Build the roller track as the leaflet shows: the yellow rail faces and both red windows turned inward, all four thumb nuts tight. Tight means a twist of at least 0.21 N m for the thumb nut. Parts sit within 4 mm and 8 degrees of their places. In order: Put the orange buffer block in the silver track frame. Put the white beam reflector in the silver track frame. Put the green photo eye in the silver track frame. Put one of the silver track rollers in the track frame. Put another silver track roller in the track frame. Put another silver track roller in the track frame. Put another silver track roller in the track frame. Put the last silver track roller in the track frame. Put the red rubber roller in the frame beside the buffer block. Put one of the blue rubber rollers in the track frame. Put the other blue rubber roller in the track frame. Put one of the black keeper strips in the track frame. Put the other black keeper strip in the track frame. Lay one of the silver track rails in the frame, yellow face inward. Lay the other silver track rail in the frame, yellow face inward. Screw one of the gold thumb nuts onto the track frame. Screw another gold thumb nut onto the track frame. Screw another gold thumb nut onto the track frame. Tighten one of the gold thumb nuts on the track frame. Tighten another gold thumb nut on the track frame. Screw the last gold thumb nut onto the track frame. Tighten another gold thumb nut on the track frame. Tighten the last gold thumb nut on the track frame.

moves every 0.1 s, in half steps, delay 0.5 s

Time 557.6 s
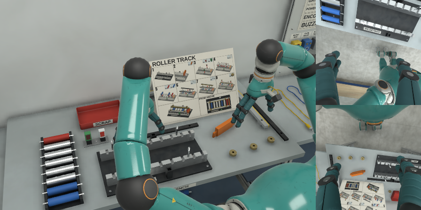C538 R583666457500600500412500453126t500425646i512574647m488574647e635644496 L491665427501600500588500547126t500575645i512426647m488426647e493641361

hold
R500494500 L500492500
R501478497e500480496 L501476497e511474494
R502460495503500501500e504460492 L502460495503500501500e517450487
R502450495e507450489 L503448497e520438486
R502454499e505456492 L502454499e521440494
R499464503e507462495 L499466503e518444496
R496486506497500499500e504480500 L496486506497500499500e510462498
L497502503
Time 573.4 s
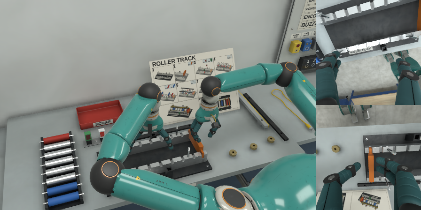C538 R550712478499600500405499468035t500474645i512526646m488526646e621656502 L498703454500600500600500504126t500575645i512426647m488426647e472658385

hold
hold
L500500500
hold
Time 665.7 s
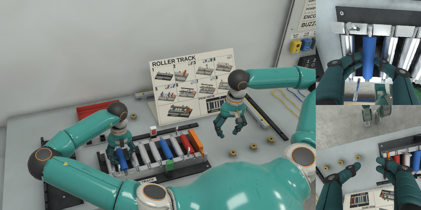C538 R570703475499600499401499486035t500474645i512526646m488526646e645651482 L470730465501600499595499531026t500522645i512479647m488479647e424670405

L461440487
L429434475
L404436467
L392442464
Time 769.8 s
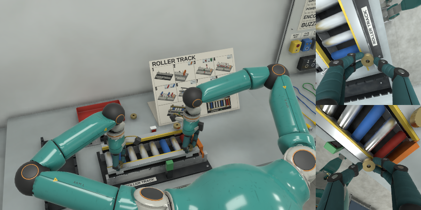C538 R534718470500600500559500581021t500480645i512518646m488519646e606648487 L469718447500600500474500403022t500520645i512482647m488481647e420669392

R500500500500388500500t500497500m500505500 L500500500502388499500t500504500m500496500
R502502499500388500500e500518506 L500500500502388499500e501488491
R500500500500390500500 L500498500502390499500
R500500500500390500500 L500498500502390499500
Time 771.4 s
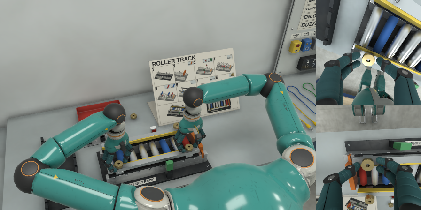C538 R534718470500600500414500449036t500472645i512526646m488526647e606662492 L470718448500600500562500578037t500527646i512474647m488474647e420665392

R500500500500390500500 L500500500502390499500
R500500500500390500500 L500500500500390500500
R500500500500388500500e496514501 L500498500500388500500
R500500500500388500500 L500500500502388499500
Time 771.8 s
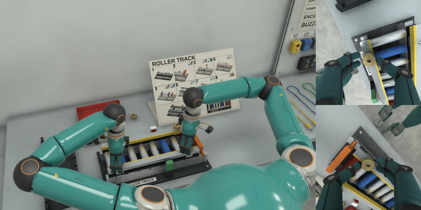C538 R534718470500600500479500402036t500472645i512526646m488526647e605666492 L469718448500600500484500599037t500527646i512474647m488474647e421664391

R500500500500390500500 L500500500502390499500
R500500500500390500500t500504500i500496500m500496500e498510501 L500502500499390498500t500495500i500504500m500505500e501492497
R500500500500390500500t500511500i500489500m500489500 L500500500501388497500t500491500i500508500m500508500
R500500500500396500500t500503499i500498499m500497499 L500498500502396499500t500496499i500503499m500504499
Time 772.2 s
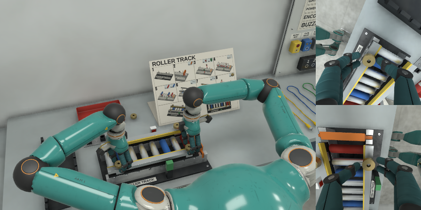C538 R534718470500600500558500419036t500472645i512526646m488526647e604669493 L469718447499600500417500555037t500527646i512474647m488474647e421664391

R500502500500434500500t500502500i500498500m500498500 L500500500500436500500t500499500i500503500m500503500
Rt500502500i500498500m500498500 Li500505500m500505500
Rt500508499i500494499m500493499 L500500500500496500500i500504500
Rt500511497i500491498m500491498 Li500505500
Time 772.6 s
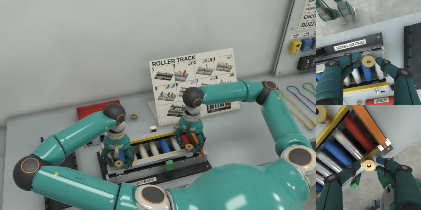C538 R534718470500600500599500488028t500477645i512522647m488522647e604671493 L469718448500600500403500476029t500523646i512477647m488478647e421662391

Rt500508497i500494498m500493498 Lt500496499i500501500m500502499
R500500500500508500500t500509497m500493498 L500500500500508500500t500492498i500503499m500504498
R500500500500546500500 L500500500500546500500t500490497i500505498m500507498
R500500500500586500500e504482499 L500500500500588500500m500506498
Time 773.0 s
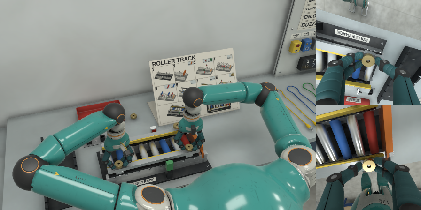C538 R534718470500600500599500517024t500479645i512520646m488520647e603673493 L469718448500600500414500449025t500523646i512481647m488481647e421662391

R500500500500606500500i500494498m500492497 L500500500498608501500t500491497i500506498m500507498
R500498500500612500500 L502500499498610501500e501498502
R499498498500612500500t500509497 L502500499498610501500t500489497i500507498m500508498
R499500498501610502500t500510496i500493498m500491497 L502500499500612500500t500490497i500506498
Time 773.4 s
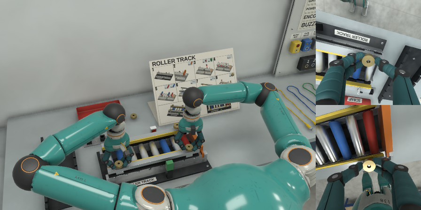C538 R534718470500600500600500503021t500480645i512518646m488519647e604673493 L469718448500600500408500462022t500521646i512482647m488482647e421662391

R499500498501610502500t500511496i500492498 L502500499500612500500t500488496i500506498m500508497
R499498498500612500500t500512496m500490497e501482497 L502500499500612500500t500487495i500507497m500508497
R499498498500612500500 L502500499498612501500t500486495i500508497m500509497
R497498499500610500500 L502500499501612502500
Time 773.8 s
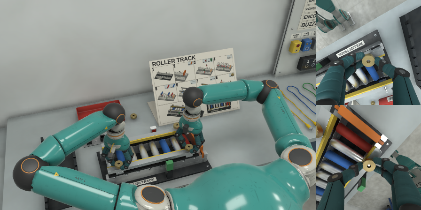C538 R534718470500600500578500437021t500480645i512518646m488519647e604670493 L469718448500600499405500530022t500521646i512483646m488483647e421663391

R497498499501610502500e501482497 L502500499500612500500e498502501
R497498499501612502500 L502498499498612501500
R497498499501612502500 L502498499498612501500
R496498500500612500500e499482496 L502500499500612500500
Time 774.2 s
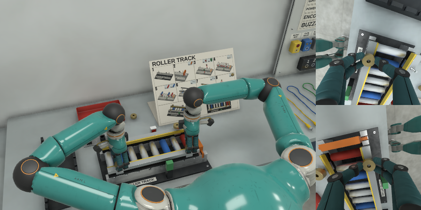C538 R534718470500600500496500400021t500480645i512518646m488519646e605666492 L469718448500600500468500595021t500521646i512483646m488483647e421664391

R496498500500610500500 L501500497500612500500
R496498500501610502500 L501498497500612500500e502498499
R496498500501612502500e502478495 L501500497498612501500
R496498501501612502500 L501498497498612501500
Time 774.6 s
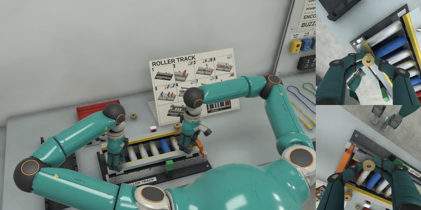C538 R534718470500600501424500435021t500480645i512518646m488518646e606663492 L469718448500600500548500588021t500521646i512483646m488483647e420665392

R496498501501612502500 L501498497500612500500
R496498501501612502500t500513495m500492498 L501500497500612500500
R498498501500610500500e500480496 L499500498501610502500
R498498501500610500500 L499498498498612501500
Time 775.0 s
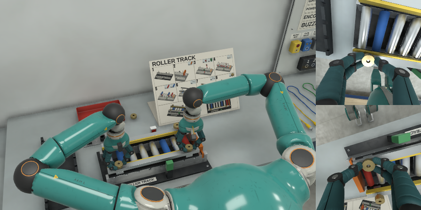C538 R534718470501600500401501512021t500479646i512517646m488518646e605659491 L469718448500600500597500524021t500521645i512483646m488483647e420666391

R496498501503612501500 L499498498498612501500
R498498501501612502500e501476491 L499500498498610501500
R498498501500612500500 L499498498500612500500t500490497i500508498m500509497e500504500
R498498501500610500500t500510497i500495499m500493498 L500498500500612500500t500492497i500506498m500507497
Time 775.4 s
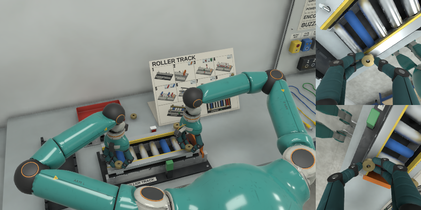C538 R534718470501600500442501581021t500480646i512517646m488518647e606655490 L470718448500600500583500444021t500520645i512482646m488482647e420667392

R498498501500610500500t500503499i500498499m500498499 L500500500500610500500t500497499i500502499m500503499
R498498501500596500500t500499500i500501500m500501500 L500500500498596501500t500501500i500499500m500499500e499500503
R500498500500520500500t500498500i500502500m500502500 L500498500500520500500t500502500i500498500m500498500
R500500500500438500500t500497500i500503500m500502500e504510505 L500498500500438500500t500503500i500497500m500497500
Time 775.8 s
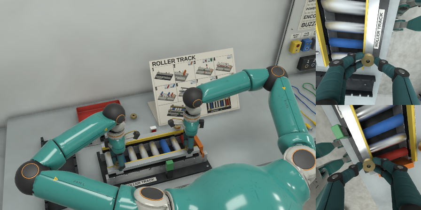C538 R534718470501600500521500598021t500480645i512517646m488518647e606650488 L469718448500600500514500401021t500520645i512482647m488482647e420669392

R500500500500398500500t500496500i500504500m500503500 L500500500500398500500t500504500i500496500m500496500
R500500500500388500500t500495500i500506500m500506500 L500500500502390499500t500505500i500494500m500493500
R500500500500388500500e503518507 L500500500502388499500t500503500i500495500m500495500
R500502500500390500500 L500500500500388500500
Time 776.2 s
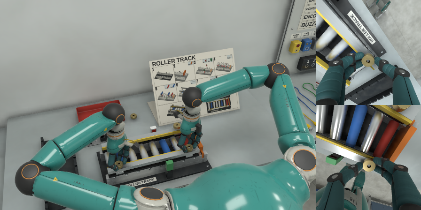C538 R534718470500600499568500573025t500478646i512519647m488521647e605648487 L469718448501600500461500408025t500522646i512481647m488480647e420669392

R500500500500390500500 L500500500500390500500
R503502501500388500500 L500502500502390499500
R500500500500388500500e500516506 L500500500502388499500e499490498
R500500500500390500500m500499499 L500500500500388500500
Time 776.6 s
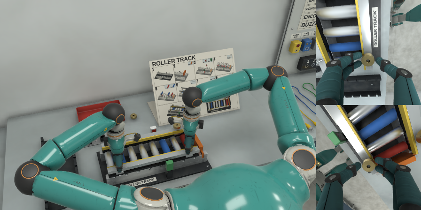C538 R534718470501600500496500600035t500473646i512525647m488526647e606652489 L469718448500600500538500408035t500527646i512475647m488474647e420668392

R500500500500390500500 L500500500502390499500
R500502500500388500500e500514504 L500502500501390497500
R500500500500388500500 L500500500501390497500e500494496
R500500500500390500500 L500500500500388500500
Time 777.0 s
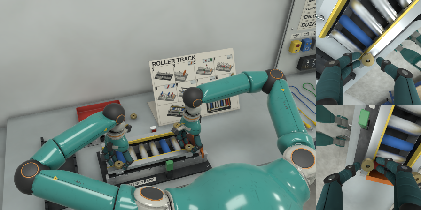C538 R534718470500600500424500565037t500473646i512526647m488527647e606656490 L469718448500600500594500465036t500527646i512474647m488474647e420667392

R500498500500390500500 L500496500500388500500
R502504499499390498500 L500504500500390500500e502490499
R498500501500390500500 L500500500502390499500
R500500500500390500500 L500498500502390499500
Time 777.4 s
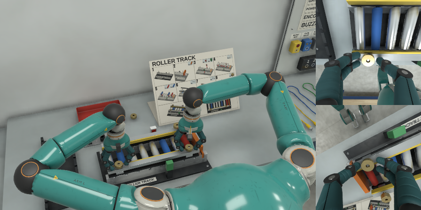C538 R534718470500600500401500487036t500473646i512526647m488526646e606660491 L469719447500600500589500545036t500527646i512474647m488474647e420667391

R500500500500388500500e499512503 L500500500500388500500
R500500500500388500500 L500500500500388500500
R500500500500390500500 L500500500502390499500
R500500500500390500500 L500500500502390499500
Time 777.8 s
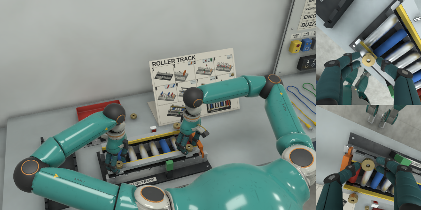C538 R534718470500600500442500419036t500473646i512526647m488526646e605664492 L469718448500600500527500596036t500527646i512474647m488474647e421664391

R500500500500388500500e498510501 L500500500501388497500e503492497
R500500500500388500500 L500500500501388497500
R500500500500388500500 L500500500500390500500
R500502500500390500500t500505500i500495500m500496500 L500500500500390500500t500495500i500504500m500506500
